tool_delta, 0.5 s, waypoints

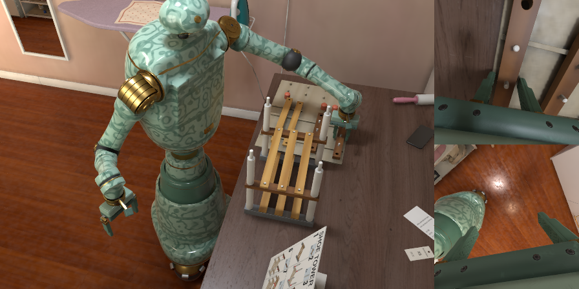R -363 1185 855, 0 100 0, -60 0 -80, 110. L 504 1271 1346, -1 100 0, -94 0 34, 42. Base. Camera 1305, -2 70 72, 100 3 0

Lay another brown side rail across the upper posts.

R500500500 L500500507501500499460 B500500500
